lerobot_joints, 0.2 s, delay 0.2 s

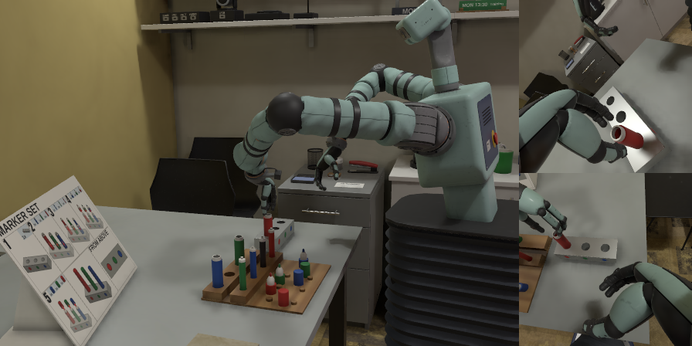R joints 105 55 -98 123 -109 47 -72, 394 1 172, -46 62 -64, 77 -8 -63, 44, tips 13 11 104, 20 68 105, 6 67 105. L joints 99 67 -106 98 -57 40 113, 514 172 122, -1 3 -100, -17 98 3, 35, tips 12 -14 105, 20 -62 106, 5 -62 106. Torso joints 196. Base. Camera -231 1541 610, 48 -85 -24, -88 -48 -3
{"right_j1.pos": 105.0, "right_j2.pos": 55.2, "right_j3.pos": -98.3, "right_j4.pos": 123.1, "right_j5.pos": -108.8, "right_j6.pos": 46.8, "right_j7.pos": -72.2, "right_grip.pos": 55, "right_thumb_x.pos": 12.8, "right_thumb_y.pos": 11.0, "right_thumb_z.pos": 104.4, "right_index_x.pos": 19.9, "right_index_y.pos": 67.8, "right_index_z.pos": 105.1, "right_middle_x.pos": 5.7, "right_middle_y.pos": 67.4, "right_middle_z.pos": 104.9, "left_j1.pos": 99.1, "left_j2.pos": 66.9, "left_j3.pos": -106.1, "left_j4.pos": 97.7, "left_j5.pos": -57.4, "left_j6.pos": 40.2, "left_j7.pos": 112.5, "left_grip.pos": 43, "left_thumb_x.pos": 12.4, "left_thumb_y.pos": -14.0, "left_thumb_z.pos": 105.1, "left_index_x.pos": 19.9, "left_index_y.pos": -61.6, "left_index_z.pos": 105.8, "left_middle_x.pos": 5.1, "left_middle_y.pos": -61.7, "left_middle_z.pos": 105.5, "t1.pos": 195.5, "forward.pos": 0.0, "left.pos": 0.0, "turn_left.pos": 0.0}

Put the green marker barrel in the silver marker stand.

{"right_j1.pos": 105.0, "right_j2.pos": 55.3, "right_j3.pos": -98.3, "right_j4.pos": 123.1, "right_j5.pos": -108.8, "right_j6.pos": 46.8, "right_j7.pos": -72.2, "right_grip.pos": 54, "right_thumb_x.pos": 12.9, "right_thumb_y.pos": 11.7, "right_thumb_z.pos": 105.0, "right_index_x.pos": 19.8, "right_index_y.pos": 67.9, "right_index_z.pos": 104.8, "right_middle_x.pos": 5.5, "right_middle_y.pos": 66.7, "right_middle_z.pos": 105.4, "left_j1.pos": 95.6, "left_j2.pos": 77.7, "left_j3.pos": -102.9, "left_j4.pos": 95.8, "left_j5.pos": -54.6, "left_j6.pos": 51.3, "left_j7.pos": 95.9, "left_grip.pos": 48, "left_thumb_x.pos": 12.4, "left_thumb_y.pos": -13.5, "left_thumb_z.pos": 104.1, "left_index_x.pos": 19.9, "left_index_y.pos": -64.7, "left_index_z.pos": 105.8, "left_middle_x.pos": 5.0, "left_middle_y.pos": -64.6, "left_middle_z.pos": 105.5, "t1.pos": 195.5, "forward.pos": 0.0, "left.pos": -0.1, "turn_left.pos": 0.0}
